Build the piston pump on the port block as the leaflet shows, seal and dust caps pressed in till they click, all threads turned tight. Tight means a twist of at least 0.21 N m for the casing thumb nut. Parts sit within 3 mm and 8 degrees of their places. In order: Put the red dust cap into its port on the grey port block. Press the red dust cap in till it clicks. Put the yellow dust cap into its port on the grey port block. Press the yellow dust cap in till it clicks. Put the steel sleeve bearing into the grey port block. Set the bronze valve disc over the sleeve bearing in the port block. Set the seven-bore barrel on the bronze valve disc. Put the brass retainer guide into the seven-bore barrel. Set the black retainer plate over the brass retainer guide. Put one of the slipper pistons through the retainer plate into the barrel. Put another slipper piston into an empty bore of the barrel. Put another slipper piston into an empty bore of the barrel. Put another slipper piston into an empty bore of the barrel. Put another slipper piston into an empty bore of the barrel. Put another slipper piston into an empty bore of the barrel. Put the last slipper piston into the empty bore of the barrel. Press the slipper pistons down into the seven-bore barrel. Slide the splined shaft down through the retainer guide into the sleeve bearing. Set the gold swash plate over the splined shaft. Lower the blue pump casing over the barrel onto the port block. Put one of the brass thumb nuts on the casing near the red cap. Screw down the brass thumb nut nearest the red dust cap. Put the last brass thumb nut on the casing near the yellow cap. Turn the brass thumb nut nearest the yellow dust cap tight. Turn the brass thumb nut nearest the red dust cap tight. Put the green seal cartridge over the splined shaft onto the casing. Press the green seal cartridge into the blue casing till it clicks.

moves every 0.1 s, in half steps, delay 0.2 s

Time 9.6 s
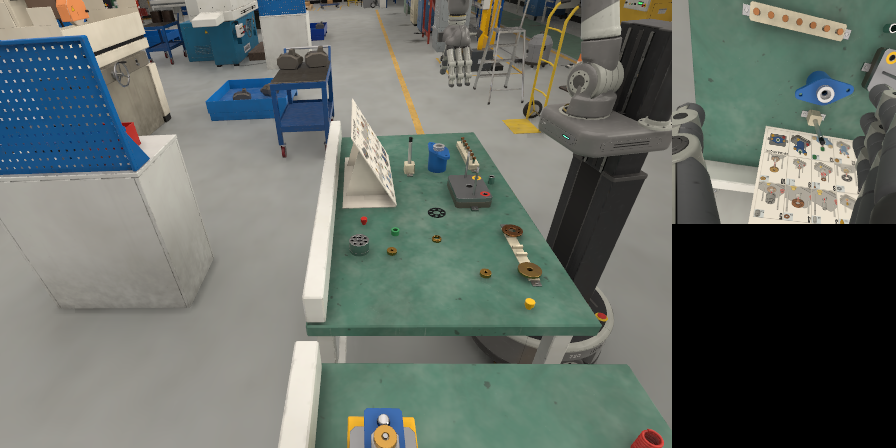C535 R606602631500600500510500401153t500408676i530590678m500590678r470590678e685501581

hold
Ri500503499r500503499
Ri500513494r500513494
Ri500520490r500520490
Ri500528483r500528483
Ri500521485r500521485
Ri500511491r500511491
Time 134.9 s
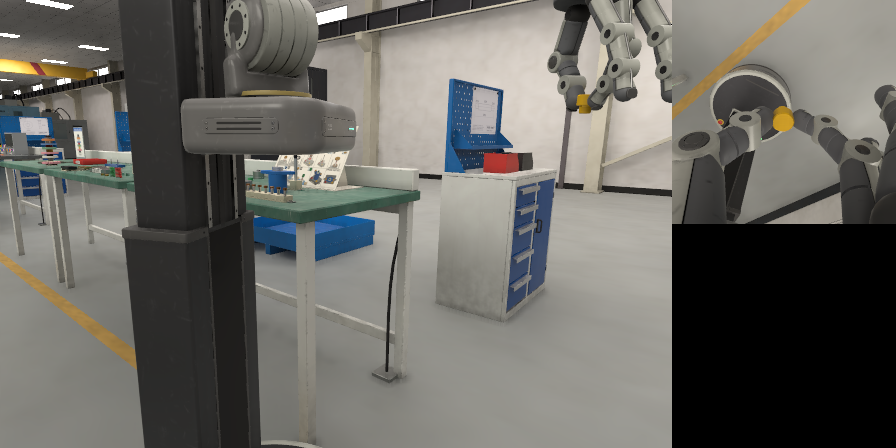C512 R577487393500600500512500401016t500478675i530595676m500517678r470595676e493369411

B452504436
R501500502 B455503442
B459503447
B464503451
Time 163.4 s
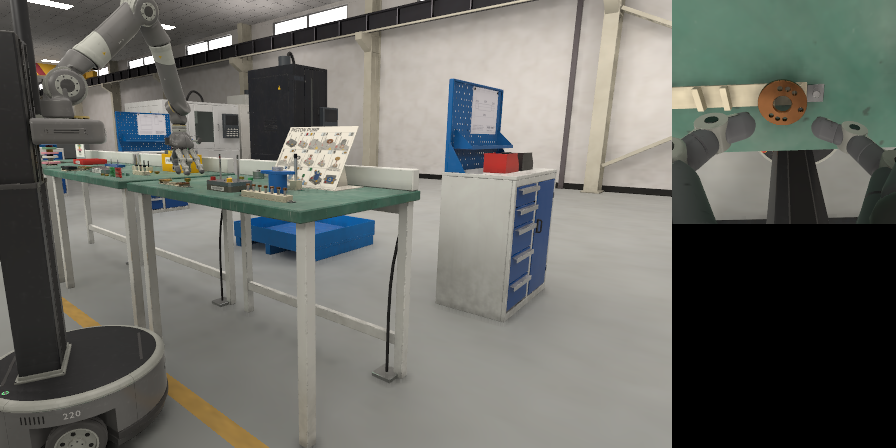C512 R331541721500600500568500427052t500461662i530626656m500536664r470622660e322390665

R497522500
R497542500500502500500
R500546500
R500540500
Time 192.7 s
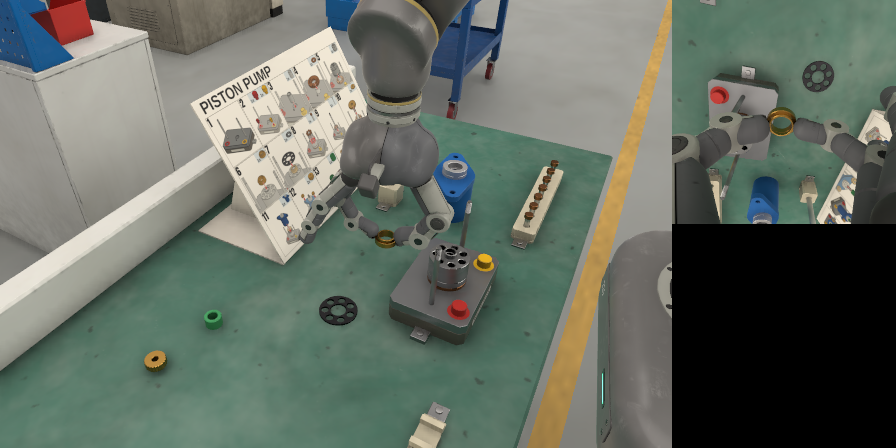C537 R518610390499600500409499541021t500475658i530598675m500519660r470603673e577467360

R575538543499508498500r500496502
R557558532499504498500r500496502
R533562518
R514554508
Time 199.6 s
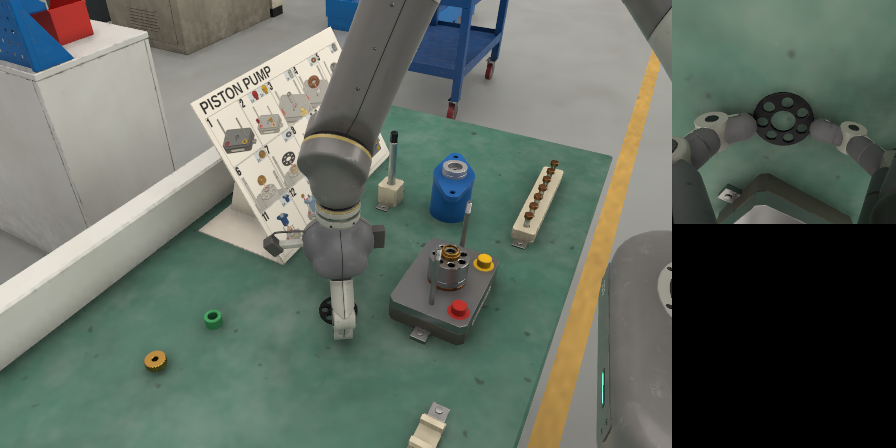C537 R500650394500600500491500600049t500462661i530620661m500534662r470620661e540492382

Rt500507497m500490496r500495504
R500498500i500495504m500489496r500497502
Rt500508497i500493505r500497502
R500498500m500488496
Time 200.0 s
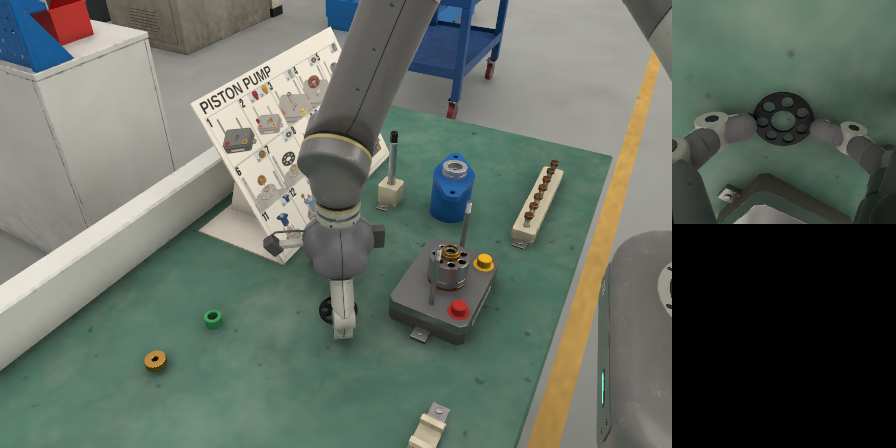C537 R500650395500600500491500600049t500462660i530614666m500534661r470615666e540492382

R500498500t500509496i500497502m500487495r500499501
R501498497i500496502m500486494r500499501
R501490497t500510496i500496503r500499501e515494506
R500476500i500495503r500498501
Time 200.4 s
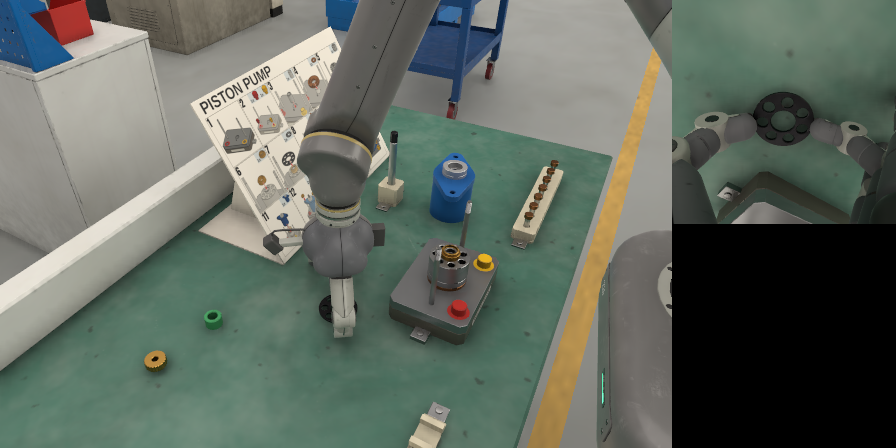C537 R500649395500600501491499600049t500462660i530610669m500535661r470610669e541491381

R501464502
R502454499i500499500m500486495r500499500
R503442501500498500500i500498501r500496502
R506434503i500497502r500495503
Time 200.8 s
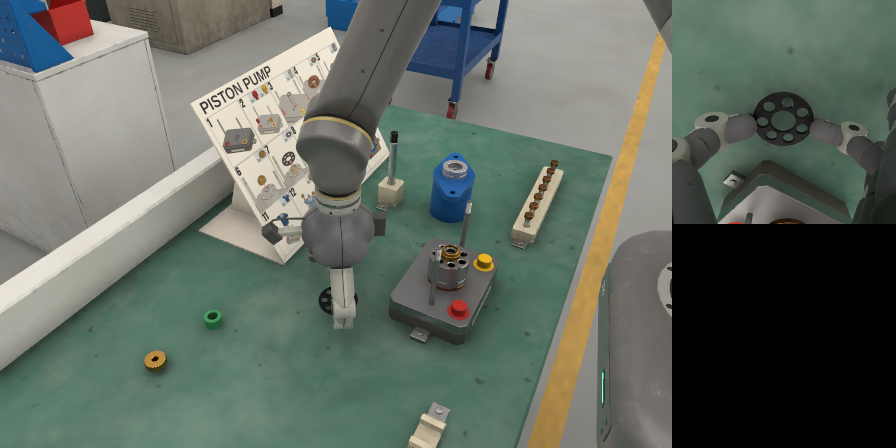C537 R500644394500600500491500600049t500463660i530604672m500535661r470608670e544488380

R516432505500496500500i500496502r500494504
R524434505500492500500
R531438506499488498500
R539442508499482498500i500498501r500501499
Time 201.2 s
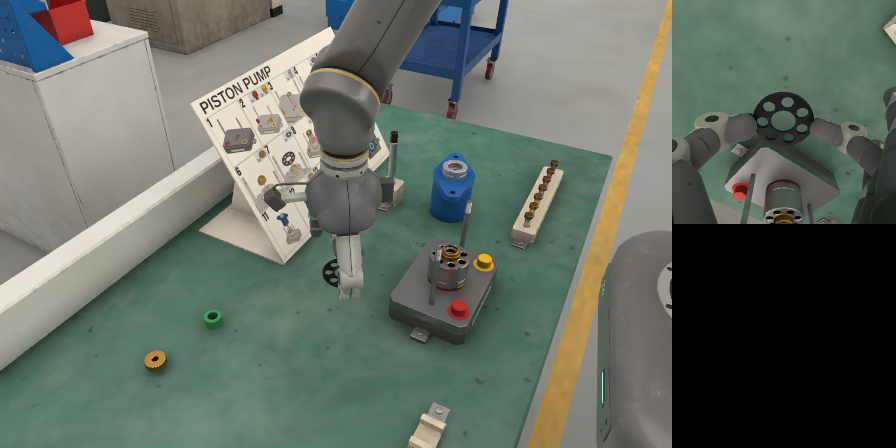C537 R503629395499600501489499599049t500463660i530601674m500535661r470603673e554480375

R546448509497478499500
R552452510497474499500
R557458512499468498500i500498501r500498501
R560462512499464498500e551480469
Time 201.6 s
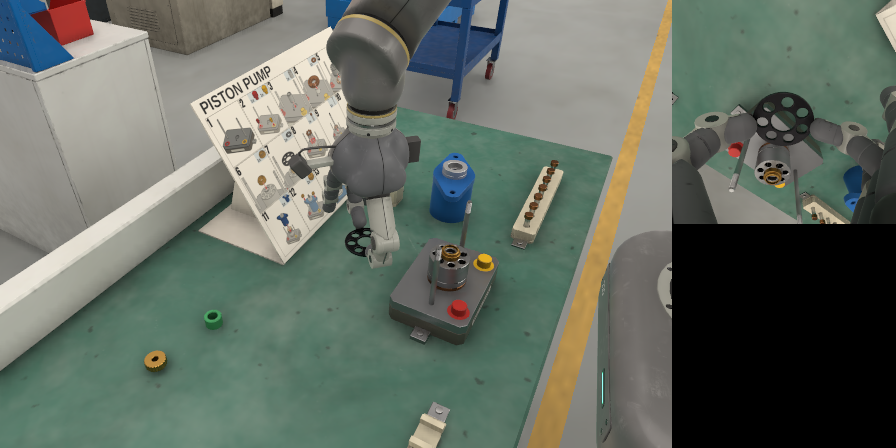C537 R512617397499600500474500597049t500463660i530599675m500535661r470602673e566472368

R563470510499462498500
R565476514499464498500
R564488512499466498500
R561502511499470498500
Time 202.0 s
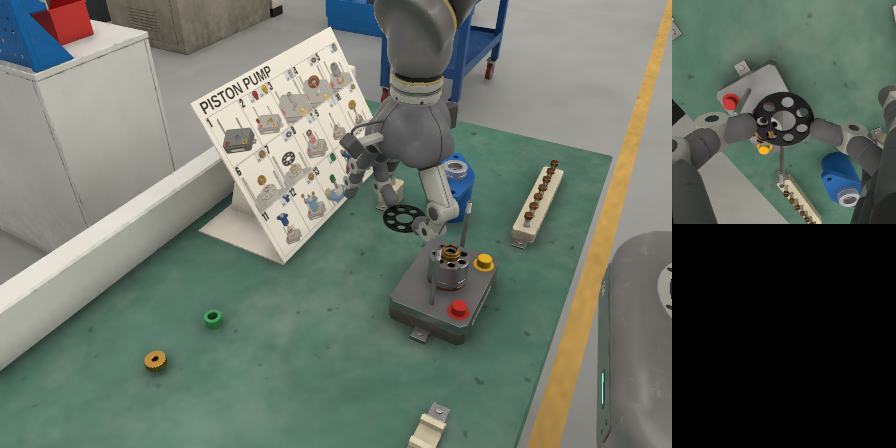C537 R525609399500600500449500586049t500463660i530598676m500535661r470600674e577467360

R553518509500480500500
R542532509500490500500
R529544507
R518550504
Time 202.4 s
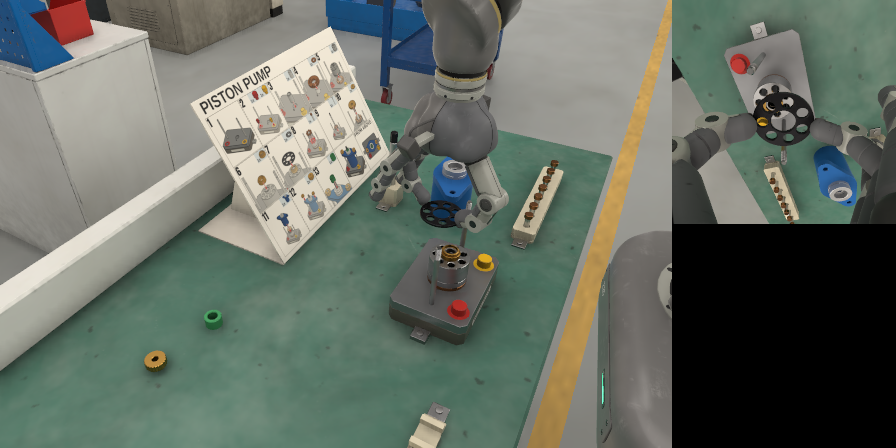C537 R538611402500600500434500575049t500463660i530597676m500535661r470600674e582465357

R510546501
R503534501500500500500
R500516500
R499504498
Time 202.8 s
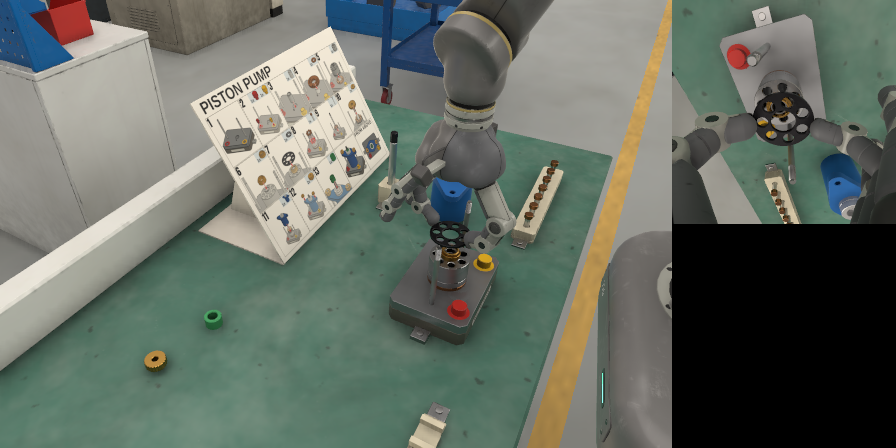C537 R541621403500600499433500574049t500463660i530597676m500535661r470600674e582469366

hold
hold
R503508498
R506518494500498500500
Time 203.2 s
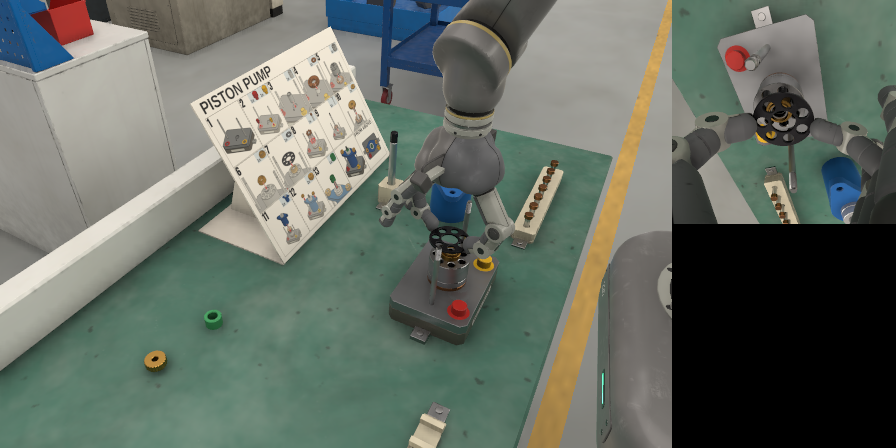C537 R541622402500600500433500574049t500463660i530597676m500535661r470600674e581470368

R506520494
R501518497
hold
R500502500
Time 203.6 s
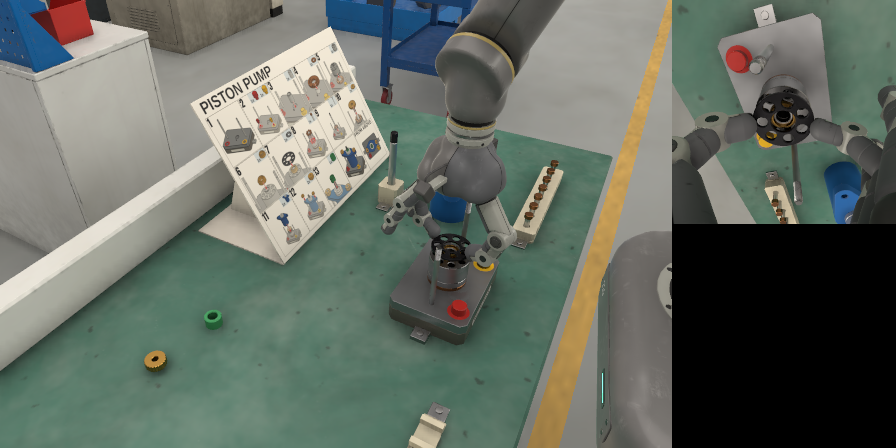C537 R542626402500600499432500574049t500463660i530597676m500535661r470600674e580471370

hold
hold
Rt500508497m500490497r500499500
Rt500503499m500496499
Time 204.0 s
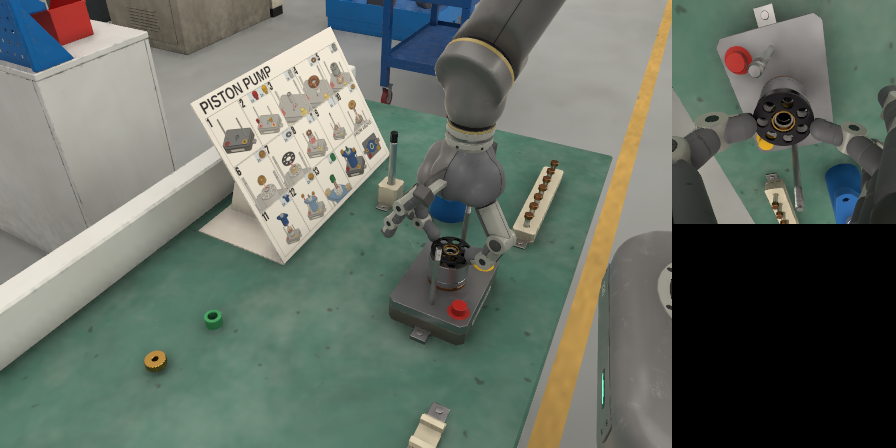C537 R542627401500600500432500574049t500463660i530597676m500535661r470600674e580471371

Rt500499501m500501501r500501500
Rt500498503m500502504r500501500
Rt500497504m500503504
Ri500511494r500510494
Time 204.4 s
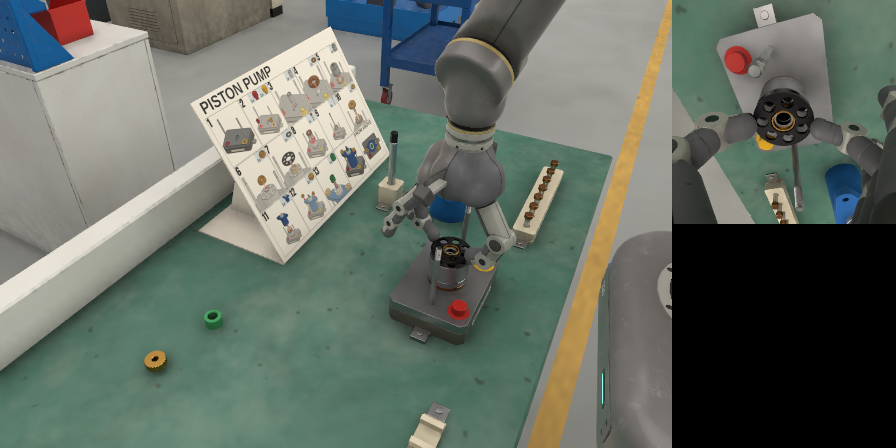C537 R542627401500600500432500574050t500462661i530597676m500535662r470600674e580471371

Rr500510494
hold
hold
hold
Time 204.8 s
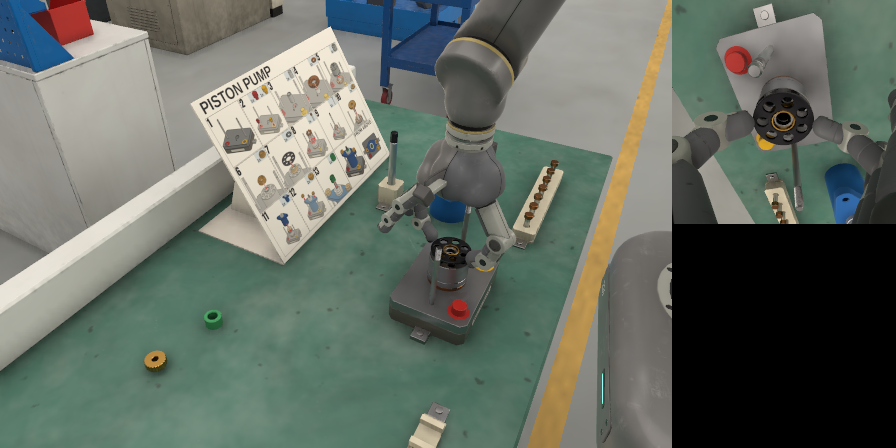C537 R542627402500600500432500574055t500459665i530607671m500538666r470609670e580471371

R500496500i500501499
R501474502
R506446506i500504497r500504497
R521426518500504500500t500500499i500510493r500509493
R536420532500508500500i500512491m500501500r500510492
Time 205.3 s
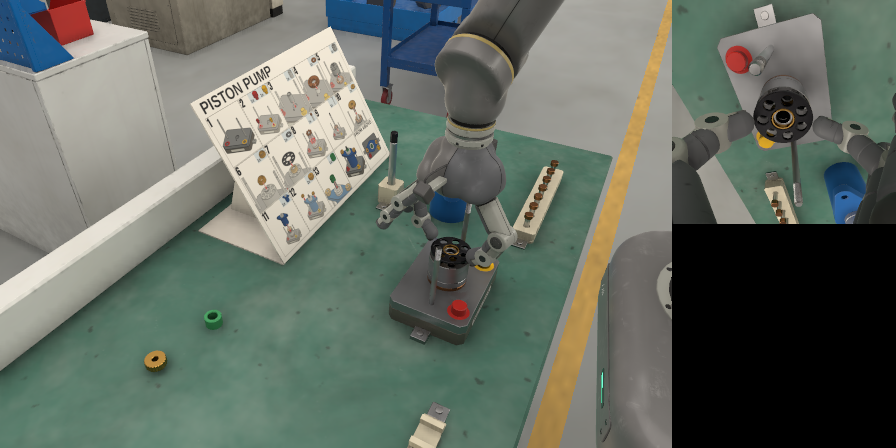C537 R542624402500600500432500574055t500459665i530608669m500538666r470610669e581470369

R552434549499516498500i500511492r500510492
R566454561497522499500i500507494e524494482
R576478570497526499500i500504496r500504496e529502511
R581496571500530500500e529510532
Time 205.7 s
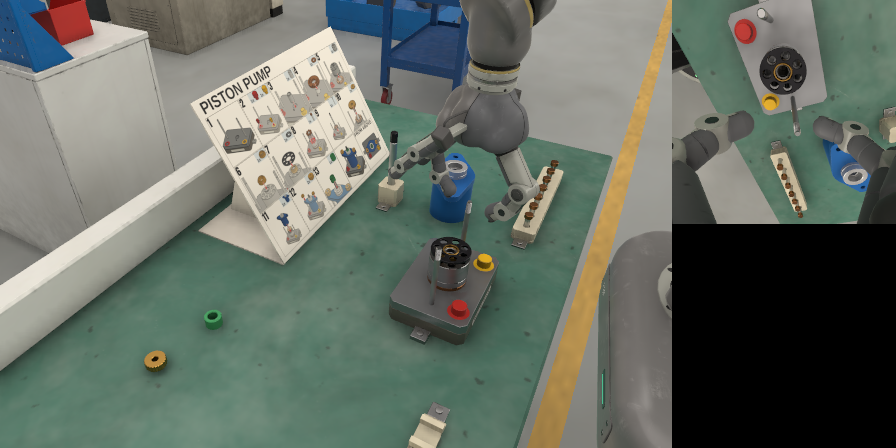C537 R549608408500600500437500578056t500460664i530620661m500538666r470620661e586465355

R579514571500530500500i500502499
R575528568501528497500
R570544564501524497500
R565556558502518499500r500501500
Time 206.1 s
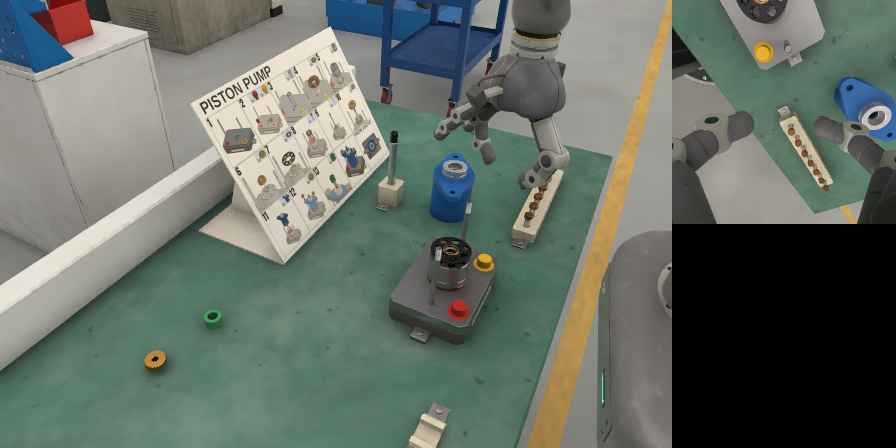C537 R566607424499600499455500589056t500460664i530624657m500539666r470624657e592466361

R555572549502512499500
R543582540502506499500
R525578525
R510562510
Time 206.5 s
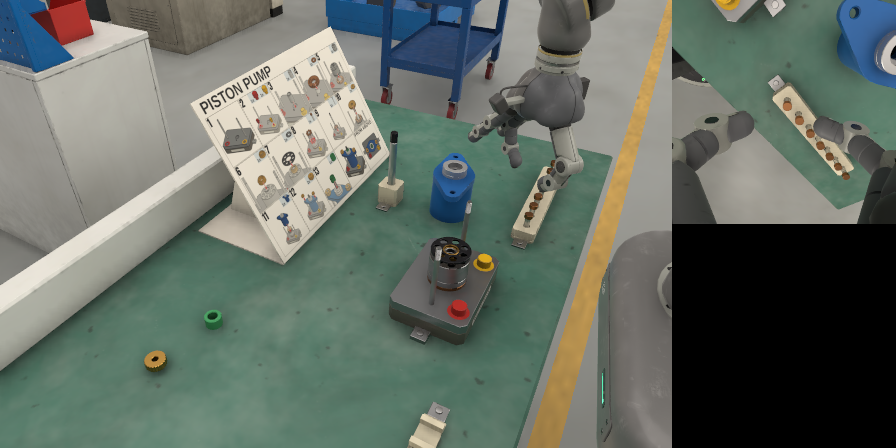C537 R580619437500600499469501595056t500460664i530625657m500539666r470625656e599474376

R501532502
R499510498
hold
hold
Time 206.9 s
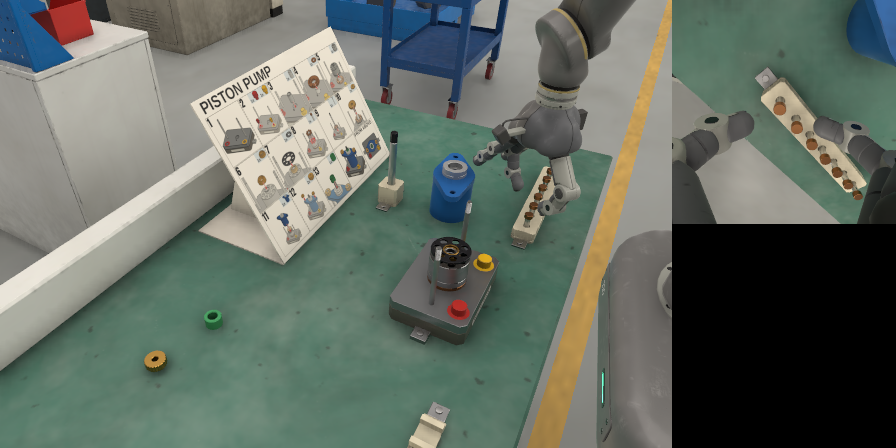C537 R584632440500600499470501595056t500460664i530625657m500539666r470625657e601481387

R500502500t500502497m500495494
R502508499t500512494m500488495
R503512496502502499500m500488496
R504514495m500490498
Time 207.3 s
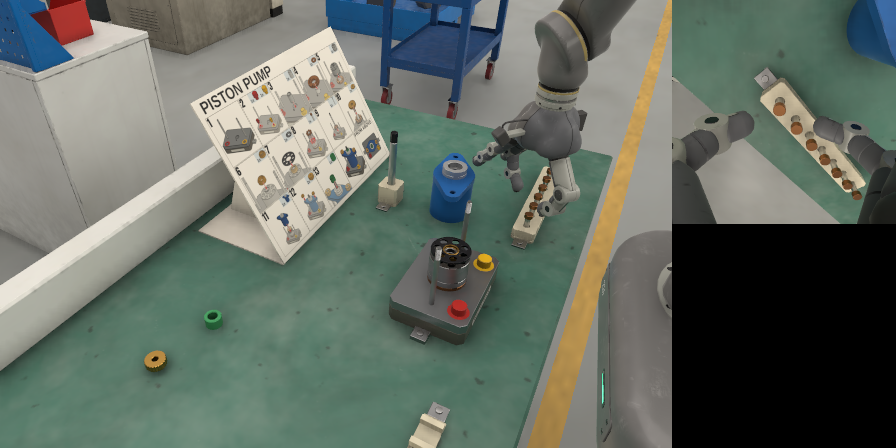C537 R584632440500600499469501595054t500460663i530625657m500537664r470625657e600481387

R503516498m500488499
R502518499t500502500m500495500
R502518499t500505500m500495500
R500514500m500497500
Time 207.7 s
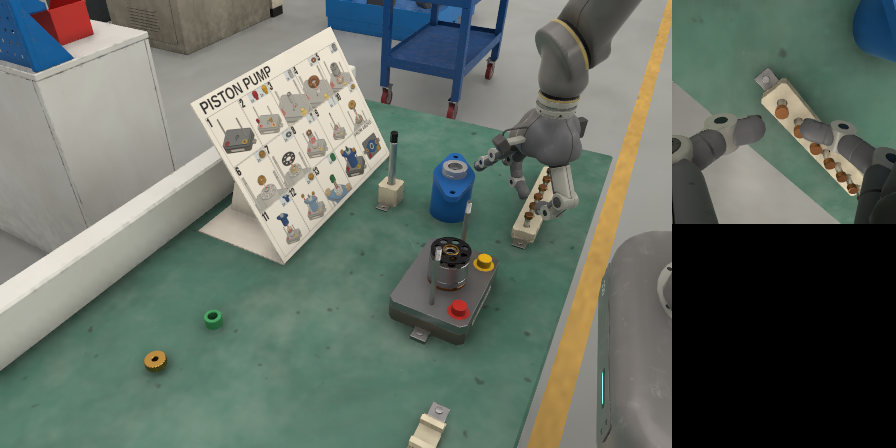C537 R585635439500600500470500595029t500471657i530625657m500523660r470625657e600483389

R499510498t500504500
R500510500t500504500
R500508500t500504500
R500506500t500501500
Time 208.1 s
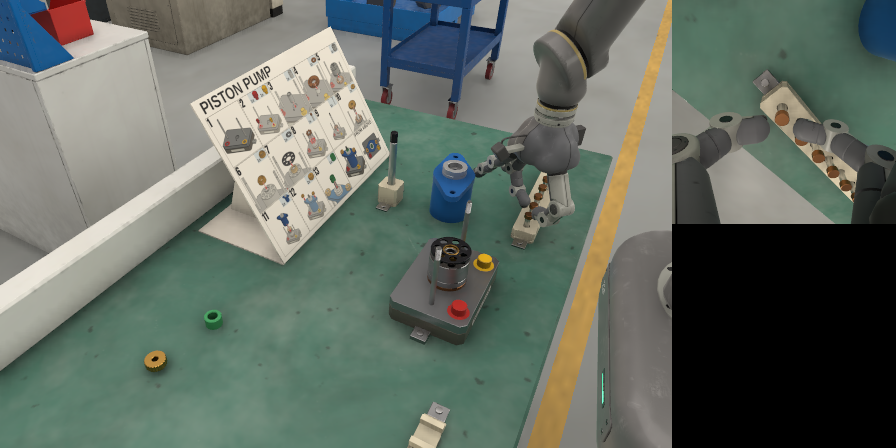C537 R585638439500600500470500595020t500475658i530625657m500518660r470625657e600484391

Rt500501499i500499501m500496498r500499501
Rt500502500i500500499m500500501r500499500
R500500500t500502499i500499501m500497499r500499501
Rt500502500i500501499m500502501r500501499
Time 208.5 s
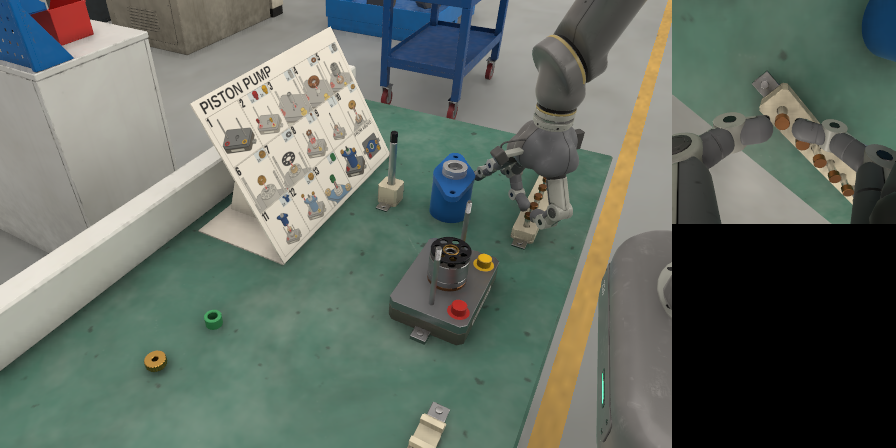C537 R585640439500600500470500595016t500478658i530624657m500517660r470625657e599485392

Rt500504500m500496500
Rt500505500m500496500
Rm500495500r500502498
Rt500504500m500495500
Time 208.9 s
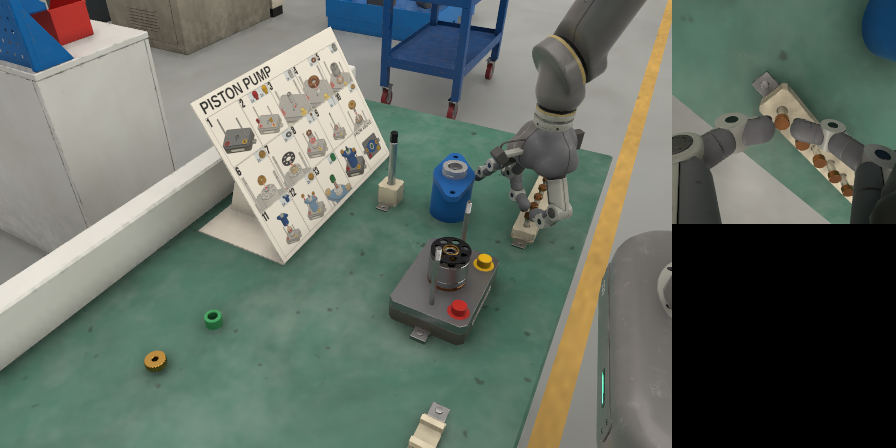C537 R585640439500600500470500595013t500480658i530624657m500516660r470623659e599485392

Rt500500499i500499501m500497498
Rt500503498i500494505m500494496r500499501
Rt500505497i500493506m500491494r500495504
Rt500506497i500492506r500492507
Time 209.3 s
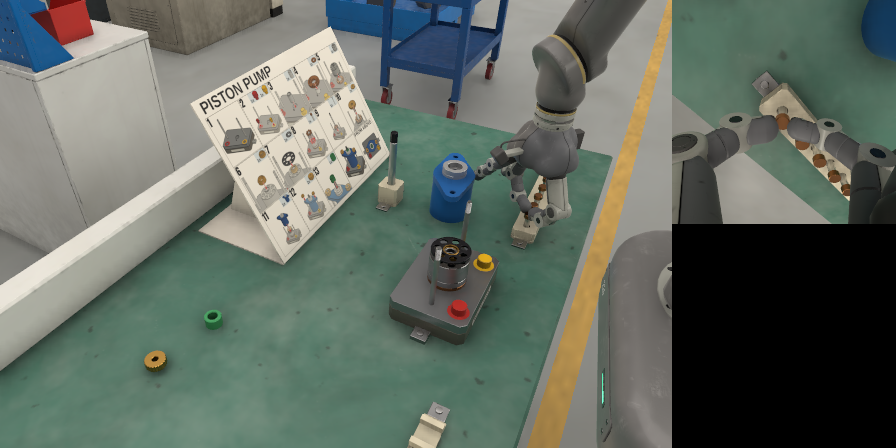C537 R585640439500600500470500595007t500482658i530625657m500513661r470622659e599485392

R500496500t500507497i500492506m500490495r500491507
R500482500i500492506r500492506e510490485
R500462500t500507496i500492505r500492505
R499448498i500492505
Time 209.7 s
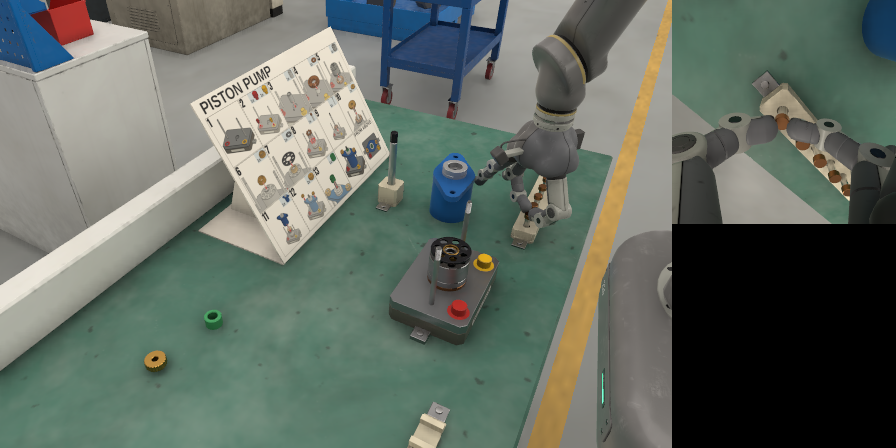C537 R585640439500600500470500595007t500482658i530616664m500513660r470615665e599485392

R494438494i500492505m500489494r500495503
R482426480500494500500i500492505r500494504
R467416466500486500500i500492505r500493504
R451424449500476500500i500493503r500496502
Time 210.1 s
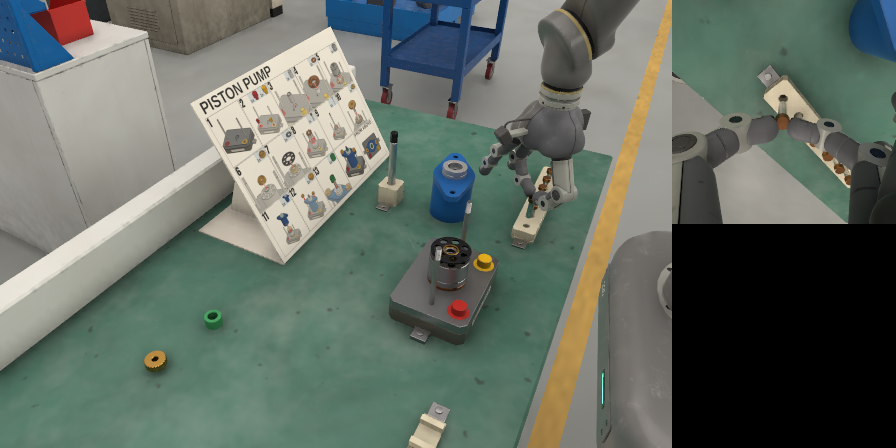C537 R585629439500600501470500595007t500483658i530606670m500513661r470607671e600479384

R438442438498468501500
R431460431497458499500i500497501r500498501
R428474428497450499500i500498501r500497501
R425486423498448501500
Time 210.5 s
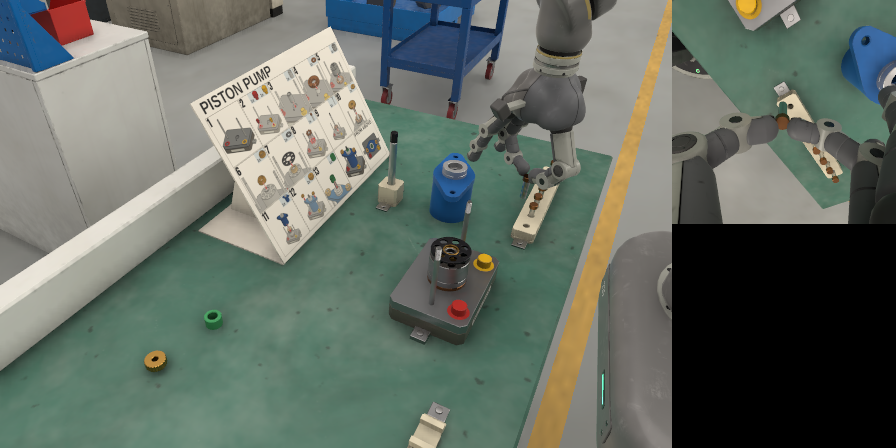C537 R575613429500600501454499589007t500483658i530597675m500513661r470601674e595469367

R425496423498450501500e480486465
R425506423498456501500r500497501e483492478
R428514428498464501500
R443520443498480501500
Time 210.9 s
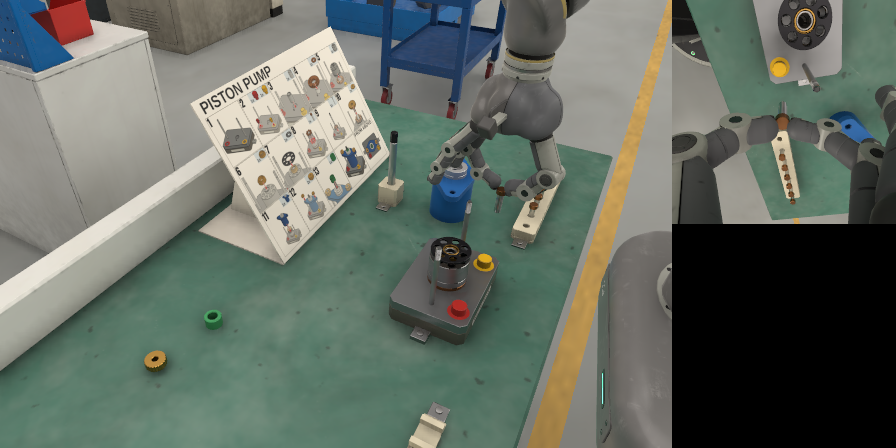C537 R559609412501600501424500565007t500483658i530595676m500513661r470598675e589465355

R459524459498492501500
R479518479
hold
R500500500
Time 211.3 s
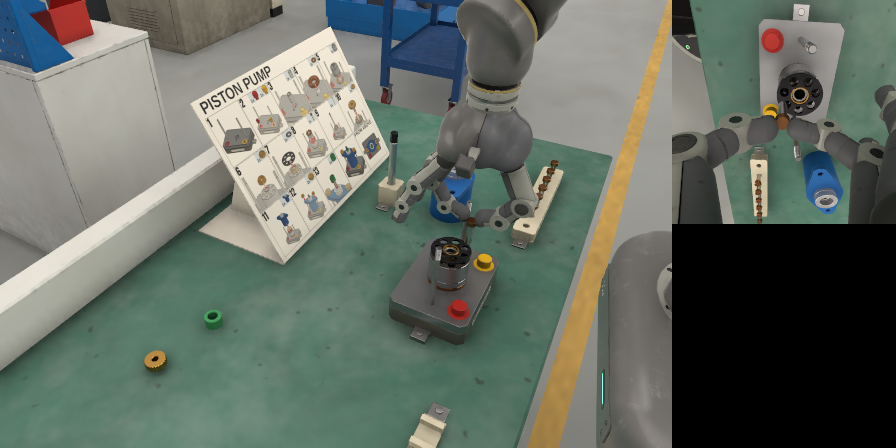C537 R546613399501600501414500551007t500483658i530595676m500513661r470595676e585465355

hold
R500502500
R500510500
R503518501
